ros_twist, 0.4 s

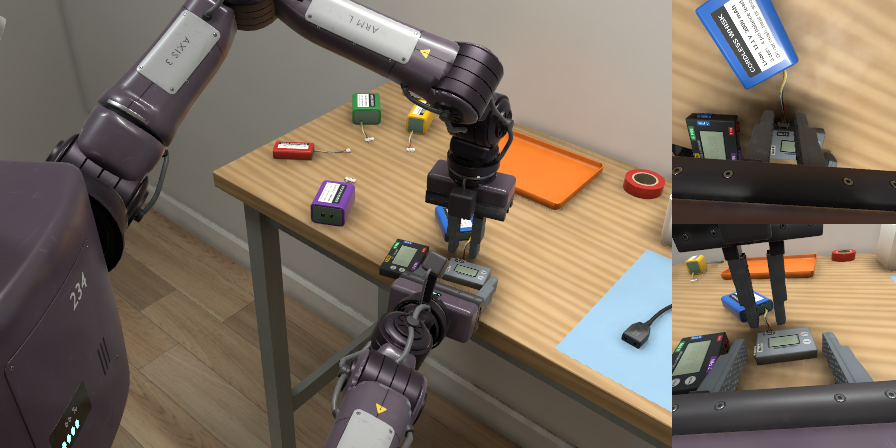R 505 363 15, 40 89 -21, 91 -41 0, 75. L 509 417 27, 0 0 -100, 94 -34 0, 20. Camera 424 -413 668, -10 80 -59, 99 11 -2

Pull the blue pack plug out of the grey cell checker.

right_twist: {linear: {x: 0.000, y: 0.000, z: 0.000}, angular: {x: 0.00, y: 0.00, z: 0.00}}
right_gripper: {position: 0.047}
left_twist: {linear: {x: -0.001, y: 0.000, z: -0.004}, angular: {x: 0.00, y: 0.00, z: 0.00}}
left_gripper: {position: 0.020}
